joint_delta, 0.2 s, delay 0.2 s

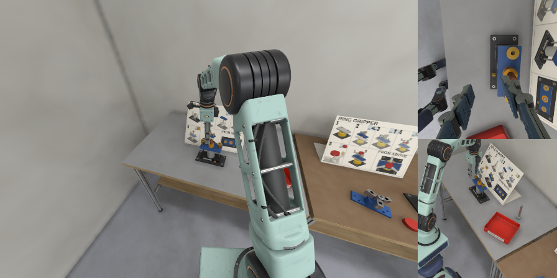R joints -21 33 -6 81 3 67 105, 559 164 239, -1 -1 -100, 100 0 -1, 48. Torso joints 423. Base. Camera 4 138 717, 75 3 -67, 4 -100 0

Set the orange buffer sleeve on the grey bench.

R521575466420530504595500 B500500500
